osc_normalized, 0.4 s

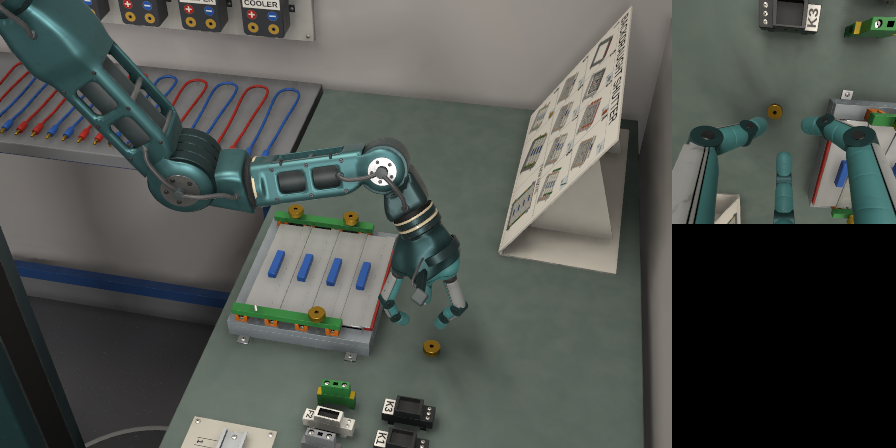R 550 -139 92, 0 1 -100, -67 74 1, 43, tips 0 -29 153, 26 15 152, -25 15 153. Base. Camera 329 -986 1022, 9 75 -66, 99 -15 -4

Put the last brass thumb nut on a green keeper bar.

[0.075, -0.021, -0.146, -0.004, 0.002, 0.127, 0.42, 0.000, 0.000, 0.000, 0.000, 0.000, 0.000, 0.000, 0.000, 0.000, 0.000, 0.000, 0.000]
